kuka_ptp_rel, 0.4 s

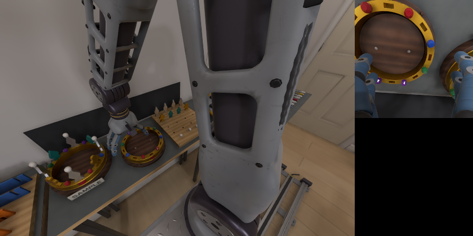R joints -16 8 133 -1 33 -81, 685 104 86, 11 2 -99, -13 99 0, 126, tips 18 -74 147, 18 73 147, -18 74 147, -18 -74 147. Torso joints 344. Camera 301 139 487, 60 -46 -65, -61 -79 0

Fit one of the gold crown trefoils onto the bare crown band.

PTP_REL {A1 2.62, A2 -0.98, A3 -0.48, A4 0.22, A5 1.42, A6 -1.10}
GRIP(105.2)
SET_thumb({thumb_x 0.0, thumb_y 12.8, thumb_z -0.8})
SET_index({index_x 0.0, index_y -13.8, index_z -1.0})
SET_middle({middle_x 0.0, middle_y -12.8, middle_z -0.7})
SET_ring({ring_x 0.0, ring_y 13.2, ring_z -0.7})
